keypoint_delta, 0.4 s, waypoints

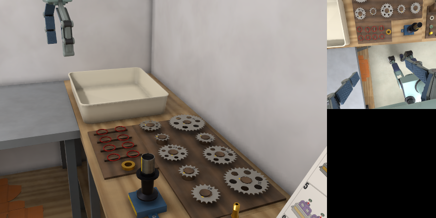R -265 205 826, 0 100 0, 54 0 -84, 138. Base. Camera 574, 1 41 91, 100 -3 0

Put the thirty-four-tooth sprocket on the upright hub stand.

R500500501500501499500500499 B525545478
